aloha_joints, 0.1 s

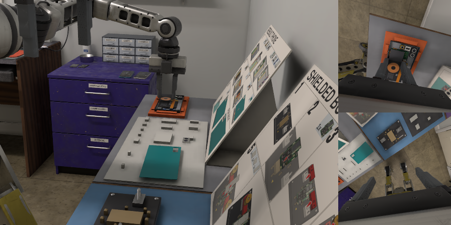R joints 122 20 -86 89 -59 104 -106, 384 -42 285, 0 0 -100, 0 -100 0, 110. L joints 62 107 -73 101 96 -79 -75, 271 556 31, -1 -1 -100, 94 35 -1, 34. Torso joints 349. Base. Camera 811 -517 394, -42 85 -33, 89 45 3
[1.075, 1.863, -1.268, 1.766, 1.679, -1.384, -1.304, 0.31, 2.137, 0.341, -1.502, 1.545, -1.029, 1.824, -1.847, 1.00, 0.349, 0.000, 0.000, 0.000]

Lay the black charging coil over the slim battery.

[1.072, 1.862, -1.275, 1.765, 1.677, -1.374, -1.304, 0.00, 2.137, 0.341, -1.502, 1.545, -1.029, 1.824, -1.847, 1.00, 0.349, 0.000, 0.000, 0.000]
